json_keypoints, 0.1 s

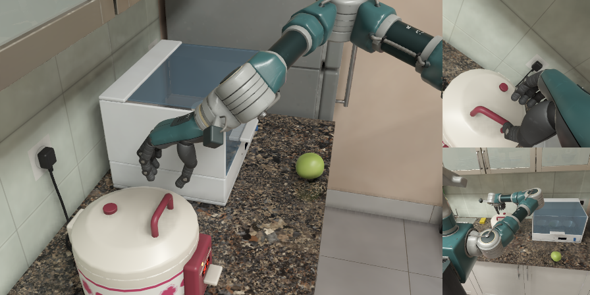R 605 -30 1200, 17 0 -99, 99 0 17, 38, tips 15 22 124, 21 74 125, 4 76 125, -12 78 122, -27 80 109. Camera 337 584 1687, 22 -81 -54, -97 -26 0
{"arm": {"points": [585.0, -29.6, 1318.1, 576.4, -30.1, 1194.9, 633.4, -29.9, 1204.5], "thumb": [15.1, 22.3, 123.8], "index": [20.9, 73.9, 124.9], "middle": [4.1, 76.2, 124.6], "ring": [-12.4, 78.1, 121.7], "little": [-27.1, 80.2, 109.4]}}

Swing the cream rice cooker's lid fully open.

{"arm": {"points": [588.4, -27.0, 1294.2, 577.3, -27.3, 1170.3, 642.1, -27.3, 1182.0], "thumb": [14.5, 15.8, 124.3], "index": [21.0, 77.0, 125.1], "middle": [4.0, 77.0, 124.9], "ring": [-12.5, 77.9, 121.7], "little": [-27.0, 79.8, 109.5]}}
